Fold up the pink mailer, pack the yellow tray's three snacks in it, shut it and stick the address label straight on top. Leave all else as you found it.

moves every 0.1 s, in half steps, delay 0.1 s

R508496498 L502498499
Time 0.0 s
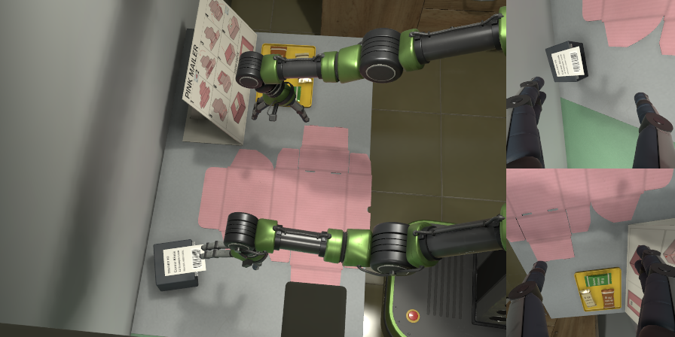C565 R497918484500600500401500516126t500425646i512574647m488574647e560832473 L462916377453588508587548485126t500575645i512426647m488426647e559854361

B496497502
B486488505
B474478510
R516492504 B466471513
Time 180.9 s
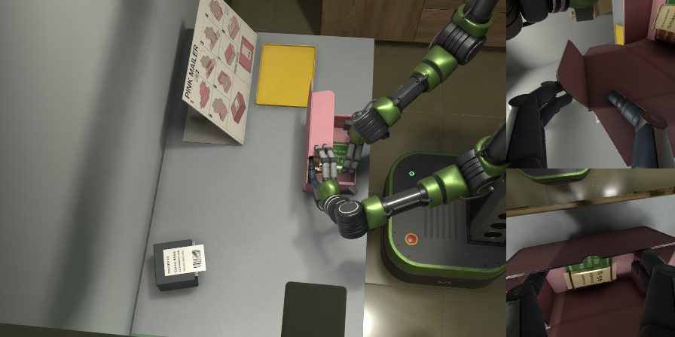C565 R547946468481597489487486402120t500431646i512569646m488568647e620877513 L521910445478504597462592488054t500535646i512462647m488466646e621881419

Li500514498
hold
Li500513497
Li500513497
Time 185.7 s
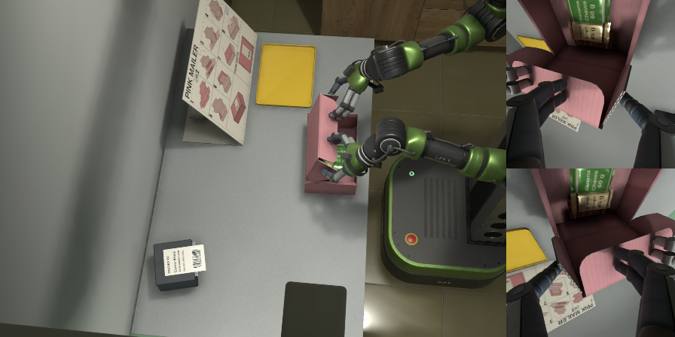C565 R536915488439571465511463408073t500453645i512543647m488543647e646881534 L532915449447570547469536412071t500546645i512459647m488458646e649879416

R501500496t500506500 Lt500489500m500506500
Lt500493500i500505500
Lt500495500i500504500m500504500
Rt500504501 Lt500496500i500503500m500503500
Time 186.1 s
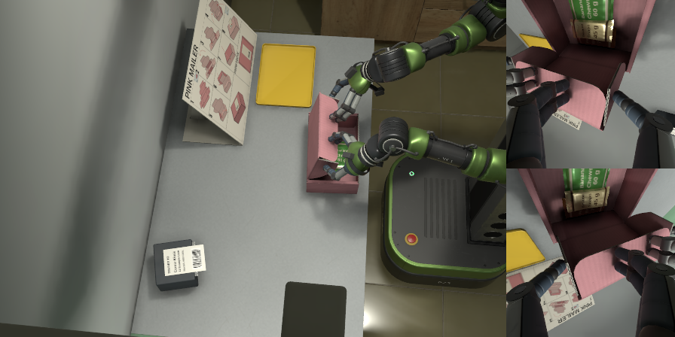C565 R535916487438570465511463408070t500456645i512543647m488543646e646881534 L532915450447570548469537412062t500541645i512462646m488461646e650879416

Rt500504501 Lt500497500
Lt500498500i500502500m500502500
Lm500501500
Lt500498500i500501500
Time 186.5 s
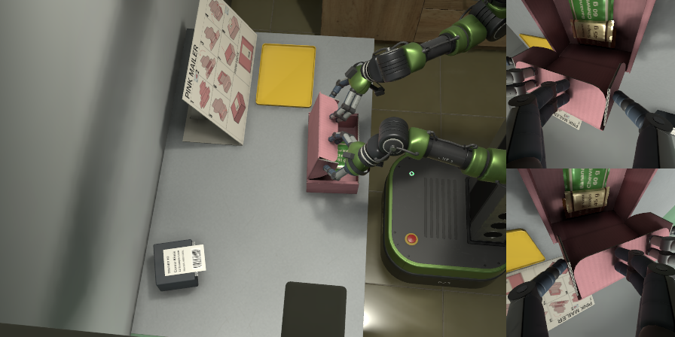C565 R536915487438570465511463408069t500457646i512543647m488543646e646881534 L532915450447570548469537412062t500541645i512462646m488462646e650879416

R502498500498500500500 Lt500499500
R500494502488500501500 L507502503502500500500
R497488507473500500500 L513502501502498500500
R494484510461500499500t500502499 L518504500504498501500
R492480510454502499500 L520502499504498501500m500499500
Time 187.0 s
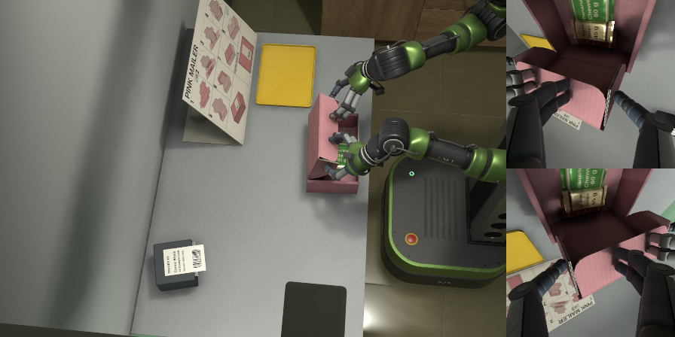C565 R535915488438567459511456411069t500457646i512543647m488543646e648881535 L532915450447569548470538413063t500542645i512462646m488462646e651878416

R492482510458512498500 L518502498504500501500
R492486510464522494500 L512502499
R492490508467530489500 L508504498t500502500i500495500m500495500
R492492508470534487500 L508504498500502500500i500494500m500495500
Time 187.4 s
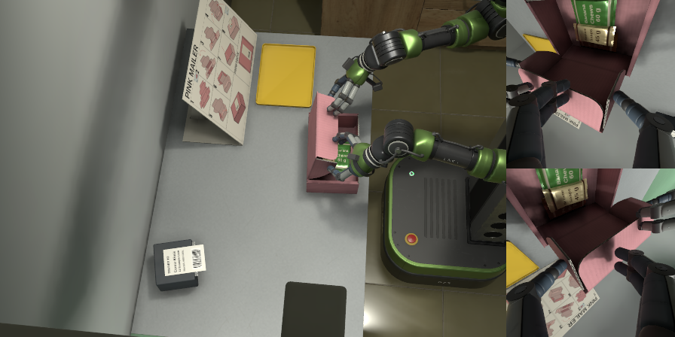C565 R534912489436558449504436423069t500456645i512543647m488543646e650881535 L535916450446568550470540413063t500542645i512463646m488460646e654878415

R492492508470534487500 Lt500503500i500495500m500495500
R493494506472536486500 L506502501500504500500
R493494506472536486500 L506502501
R493494506474536486500 L506504501t500499500
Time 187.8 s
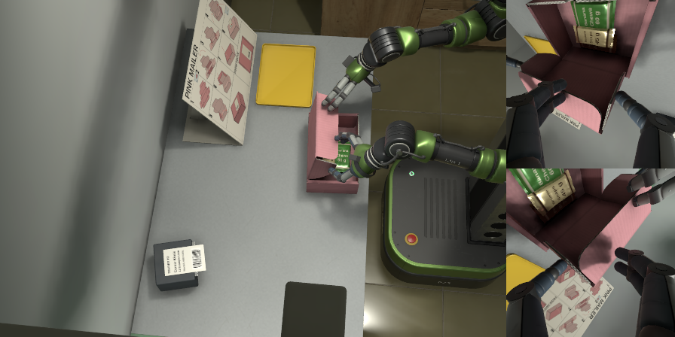C565 R532911491431555453484425436069t500456645i512543647m488543646e648881534 L536916449447568551468540414072t500546645i512458646m488455646e655877415

R493496506477536483500t500502501 L508504500499502502500
R493498506483538479500 L508506500499504502500m500502501
R493502506486540477500 L510506500t500498500
R493504504490540476500 L510508500499504502500t500497500m500504501
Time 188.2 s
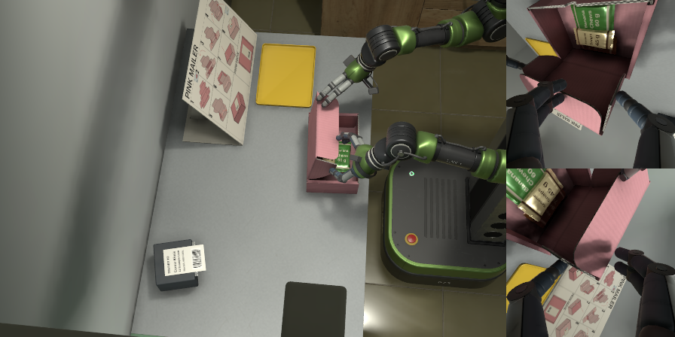C565 R531911492427557461465421450069t500456646i512543647m488543646e644881533 L537917449447568551467539414073t500546645i512458646m488454647e656877415

R494506501497532480500t500501500 L510508500497504503500
R499508496508522484500 L510510500497504503500m500504500
R504512491524508488500 L510510500497504503500t500497501m500504500
R509514486535498492500 L512510499497504503500m500504499
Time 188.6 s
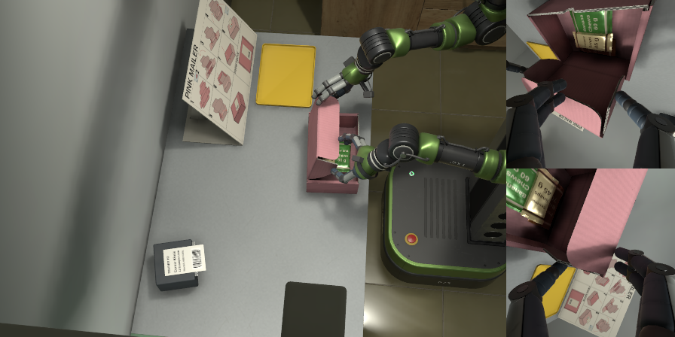C565 R530912492428564473448425458068t500457646i512543647m488543646e639881530 L538918449448568552464537414071t500545645i512458646m488455647e658876415

R512518483544492494500t500500499 L512510499496504501500m500505499
R514520480546490493500 L512510499496506501500t500498500
R520522481541484499500i500496500 L510512500495506503500m500504500
R527526485530476503500t500500501i500495500 L512516499491508504500
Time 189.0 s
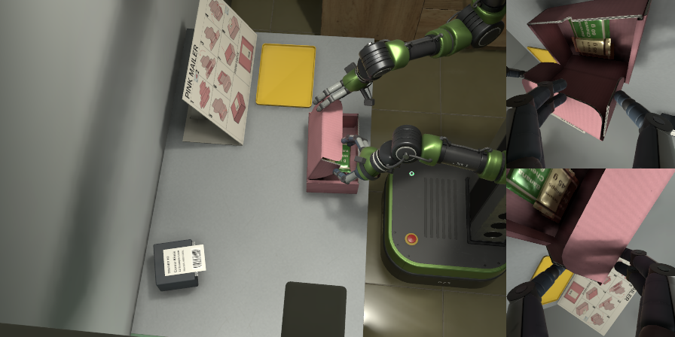C565 R531914490431571487447438442071t500456645i512546647m488543646e634881527 L540920449448568552461535415069t500544646i512458646m488457646e660876414

R537530489518470508500t500501500i500494500 L516520500489508507500t500498499
R543532492511464512500i500494500 L519520502487510507500
R546536495505462511500t500502500i500494500 L521526501485510508500
R544540496500458510500i500494500 L521532501483512508500t500499500
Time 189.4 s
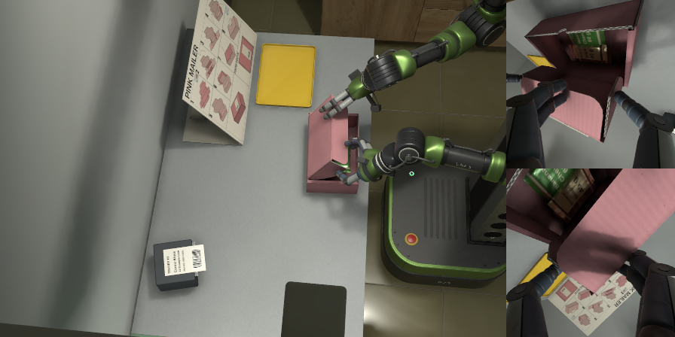C565 R536919489430570484460443428072t500455645i512545647m488543646e641881531 L543923449449570550456529415069t500543645i512458646m488458646e662875412

R541542499500456508500i500494500 L520540499480512511500
R536544498502454508500t500503500i500494500 L520544499477512514500m500502501
R534544498511454510500 L518546500476512518500
R530544497517456510500t500504500 L516546500474512521500
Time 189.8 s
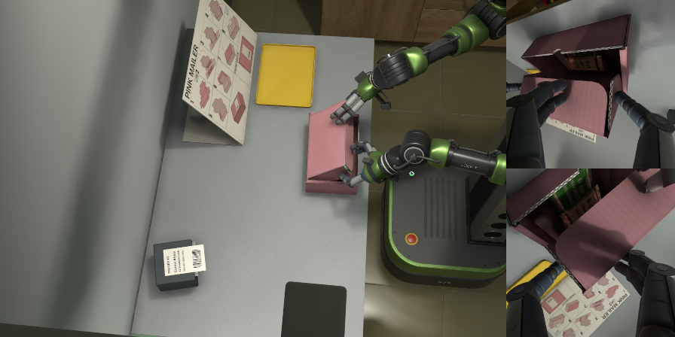C565 R541924488432567470477441422072t500454645i512543647m488543646e649881536 L546929449449572546450519415069t500544645i512458646m488457646e664874410

R527538502526462512500 L511540495480510519500
R522530507533468511500 L507532488485508514500
R518520514539474509500t500504500 L505522478492506510500m500503500
R515514521545480506500t500504500 L505516470497504505500t500499500
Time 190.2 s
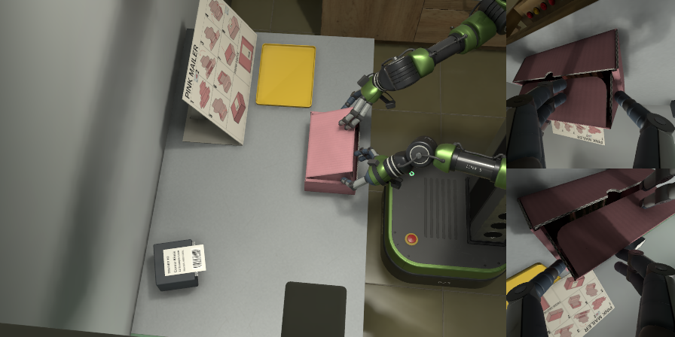C565 R545930488436567464499452412069t500456645i512543647m488543646e653880539 L548936447444572541443502418069t500543645i512458646m488456647e666872406

R511510520536486504500t500500501 L504510472t500501500
R507506513523492503500t500498500 L502506483m500502499
Lm500499499
L501500498500500500500
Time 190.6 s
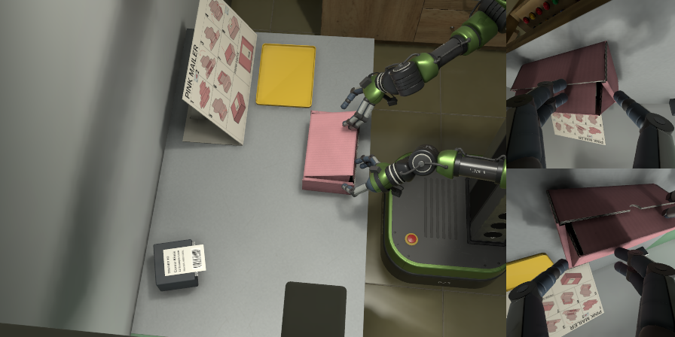C565 R546931490436571471507468405068t500457646i512542647m488543646e653880540 L548938443444572541442501419068t500543645i512458646m488459647e668872409

Lm500498500
hold
hold
R512516499515502503500 L509492487500496500500t500493500i500507500m500507500
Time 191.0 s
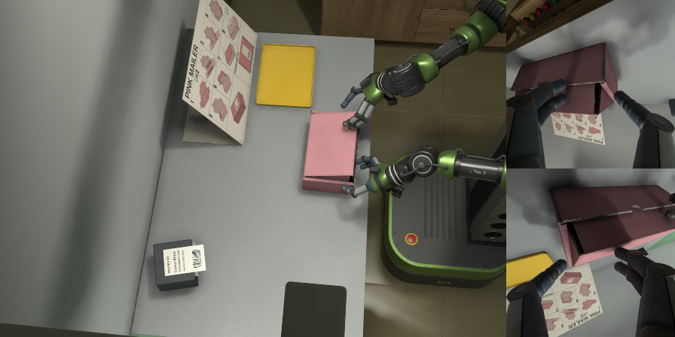C565 R546931490436571472507469405069t500456645i512542647m488543646e653880540 L549938443444572541442501419069t500544645i512458646m488457646e668872409

R521526495528506506500i500497499 L516484474500490500500t500488500i500512500m500512500
R523532494534504506500 L524476461500486500500t500488500i500512500m500512500
R519528493532502507500 L527474457500484500500i500507500m500507500
R511526495528500506500i500499500 L527472457500484500500t500492498i500506499m500506499
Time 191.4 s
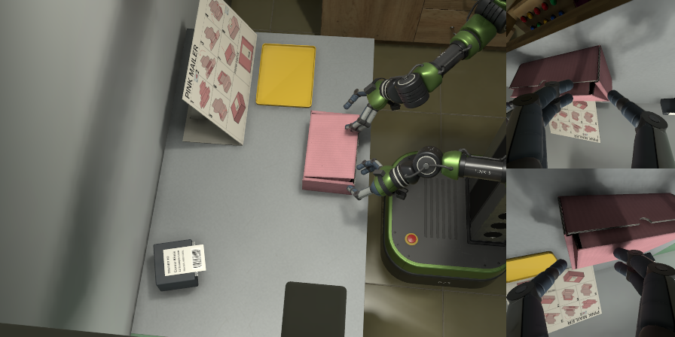C565 R549936490433573484505483402068t500456645i512541646m488543646e650880539 L551935438441572538447501415046t500532645i512469647m488469647e673869409

R509522496524498505500 L518474455500482500500t500497500i500503500m500503500
R506508499i500500501 L479468454504484499500t500494499i500505499m500505499
R502488500i500501501 L431462451510488500500t500486496i500512497m500512497
R500474502 L393454447515490501500t500498500i500502500m500502500
